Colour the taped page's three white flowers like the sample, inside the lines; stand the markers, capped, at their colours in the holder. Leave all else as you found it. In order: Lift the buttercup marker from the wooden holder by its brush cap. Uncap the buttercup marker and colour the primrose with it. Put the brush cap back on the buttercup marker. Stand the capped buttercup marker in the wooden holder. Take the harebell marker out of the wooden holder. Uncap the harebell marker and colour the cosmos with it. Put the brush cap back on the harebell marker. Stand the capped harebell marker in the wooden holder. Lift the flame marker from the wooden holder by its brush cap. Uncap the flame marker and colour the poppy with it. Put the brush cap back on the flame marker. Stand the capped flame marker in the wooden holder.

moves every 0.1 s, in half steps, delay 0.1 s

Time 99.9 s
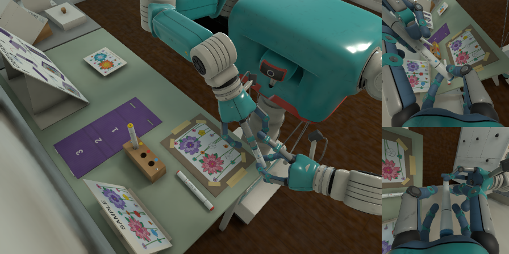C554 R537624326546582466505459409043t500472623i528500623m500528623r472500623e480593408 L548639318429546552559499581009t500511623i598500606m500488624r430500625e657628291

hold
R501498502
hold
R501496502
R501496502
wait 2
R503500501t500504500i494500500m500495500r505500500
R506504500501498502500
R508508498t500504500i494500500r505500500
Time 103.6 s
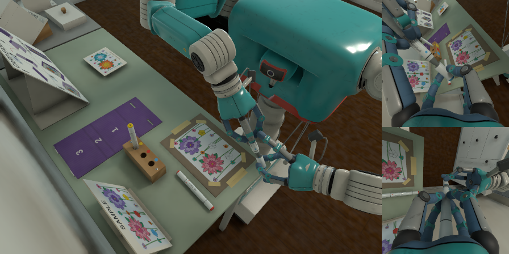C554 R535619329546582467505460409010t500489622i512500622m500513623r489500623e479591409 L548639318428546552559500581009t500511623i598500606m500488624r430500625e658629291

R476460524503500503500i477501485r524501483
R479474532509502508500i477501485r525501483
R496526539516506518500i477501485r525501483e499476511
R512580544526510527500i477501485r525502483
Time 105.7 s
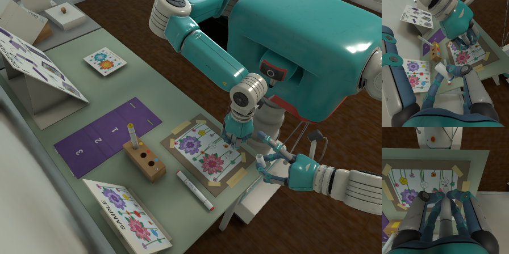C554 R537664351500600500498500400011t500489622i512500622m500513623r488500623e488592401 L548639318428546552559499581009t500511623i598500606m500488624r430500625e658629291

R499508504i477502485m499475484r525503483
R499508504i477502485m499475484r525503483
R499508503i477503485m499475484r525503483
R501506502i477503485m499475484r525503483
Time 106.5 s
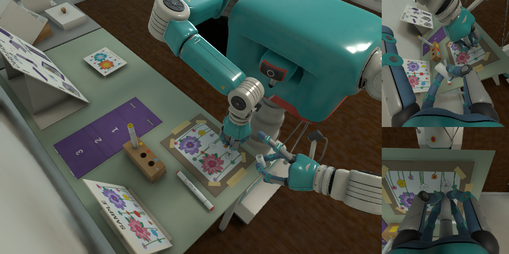C554 R536668352499600500498500400011t500489622i512500622m500513623r488500623e488594401 L548639318428546552559499581009t500511623i598500606m500488624r430500625e658629291

R501498502t500516489i474503482m499472481r528503480
R501496502t500517488i473503480m499471479r529503478
Ri473503480m499471479r529503478
Ri473503481m499471480r529503479
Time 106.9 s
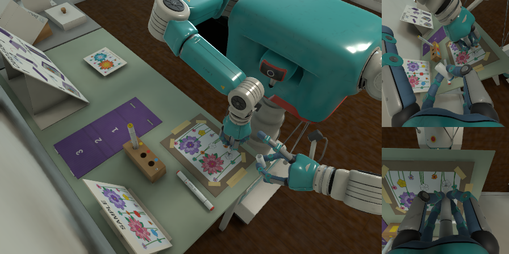C554 R536668352499600500498500400010t500489622i512500622m500513623r489500623e488594401 L548639318428546552559499581009t500511623i598500606m500488624r430500625e658629291

Rt500517489i473503480m499471480r529503479
Ri473503480m499471480r529503479
Rt500515491i476503483m499474483r526503482
R502498499t500514491i477503484m499475484r524504483
R502500499i477503484m499475484r524504483
R503500503i477503484m499475484r524504483
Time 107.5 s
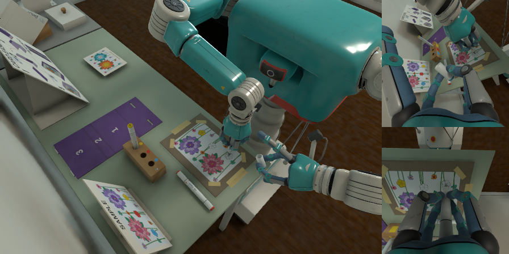C554 R536668352499600500498500400011t500489622i512500622m500513623r488500623e488595401 L548639318428546552559499581009t500511623i598500606m500488624r430500625e658629291

R502500506t500515490i476503483m499473482r526504482
Rt500517489i473503480m499471479r529503479
R497500503t500519487i470503477m499468476r531503476
R496498499t500520486i469503476m499467475r533503474
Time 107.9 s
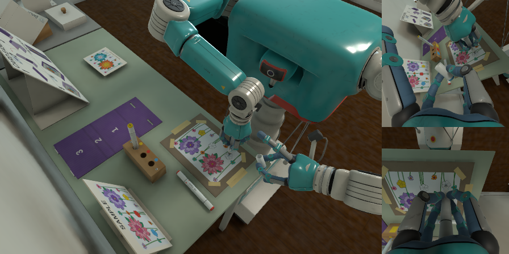C554 R536668352500600499498499400010t500489622i512500622m500513623r489500623e488595401 L548639318428546552559499581009t500511623i598500606m500488624r430500625e658629291

R495498497i469503475m499467474r532503474
R501500496t500518488i471503478m499469477r530503477
R504500494t500513492i477504485m499475484r524504484
R508498498t500514491i476504483m499474482r526504482
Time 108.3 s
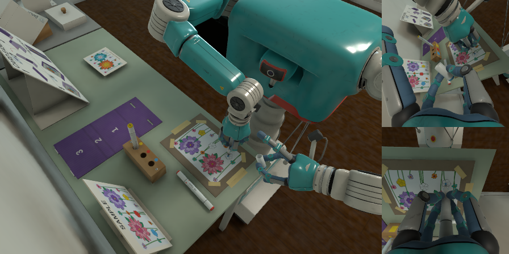C554 R536668351499600500498500400011t500489622i512500622m500513623r489500623e488595401 L548639318428546552559500581009t500511623i598500606m500488624r430500625e658629291

R506498500t500517489i473503480m499471479r529504479
R508498504t500516489i474503481m499471480r528504480
R506498506t500513492i477504485m499475484r524504484
R503498510i477504485m499475484r525504484
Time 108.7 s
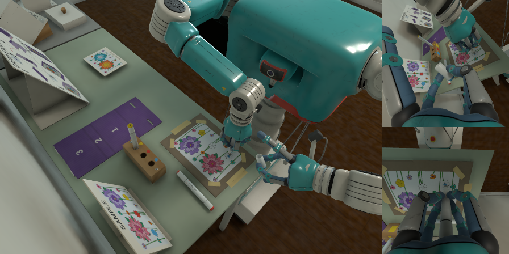C554 R537668351499600500498500400011t500489622i512500622m500513623r489500623e488595400 L548639318428546552559499581009t500511623i598500606m500488624r430500625e658629291

R498498507i477504485m499475484r525504484
R495498504i477504484m499474483r525504483
R494498502i477504484m499474483r525504483
R494498500i477504484m499474483r525504483
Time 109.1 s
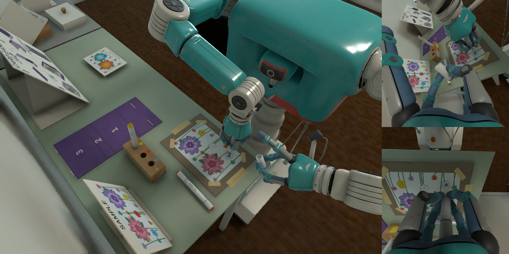C554 R536668352500600500498500400011t500489622i512500622m500513623r488500623e487595401 L548639318428546552559499581009t500511623i598500606m500488624r430500625e658629291

R494498496i477504484m499474483r525504483
R498500492i477504484m499474483r525504483
R499500492i477504484m499474483r525504483
R501498491t500515491i475504483m499473482r526504482
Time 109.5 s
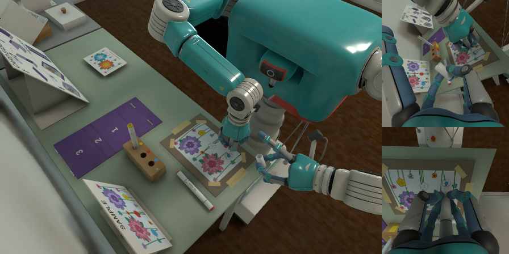C554 R535668351500600500498500400011t500489622i512500622m500513623r488500623e488595401 L548639318428546552559500581009t500511623i598500606m500488624r430500625e658629291

R506498494t500517489i473504480m499470479r529504479
R510498497t500516490i474504481m499471480r528504480
R511498501t500513492i477504484m499474483r525504483
R510498505i477504484m499474483r525504483
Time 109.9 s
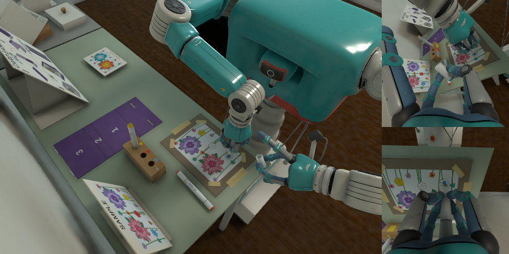C554 R537668350499600500498500400011t500489622i512500622m500513623r488500623e489595400 L548639318428546552559499581009t500511623i598500606m500488624r430500625e658629291

R511498507i477504484m499474483r525504483
R507500508i477504484m499474483r525504483
R504500511i477504484m499474483r525504483
R500498513t500514491i475504483m499473482r526504482
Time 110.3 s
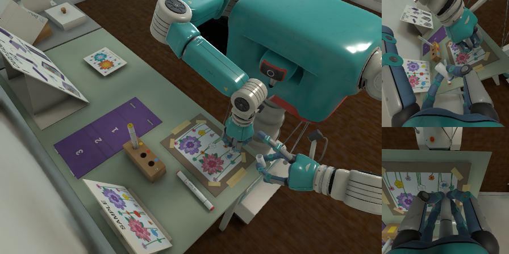C554 R538668351499600499498499400011t500489622i512500622m500513623r488500623e489595400 L548639318428546552559499581009t500511623i598500606m500488624r430500625e658629291

R497498511t500516489i473504480m499470478r529504478
R494498508t500516490i474504481m499471480r528504480
R492498507t500513492i477504484m499474483r525504483
R491500505i477504484m499474483r525504483
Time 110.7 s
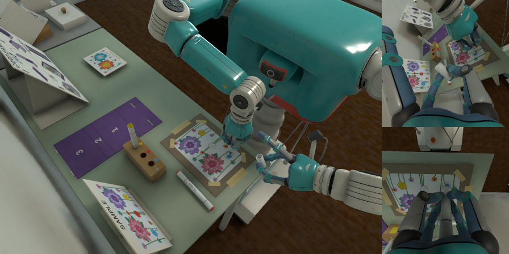C554 R537668353500600500498500400011t500489622i512500622m500513623r489500623e487595401 L548639318428546552559499581009t500511623i598500606m500488624r430500625e658629291

R492500501i477504484m499474483r525505483
R491500499t500514492i475504483m499473482r526504482
R492498494t500516490i472504480m499470479r529504479
R494498494t500518487i470504476m499467475r531504475
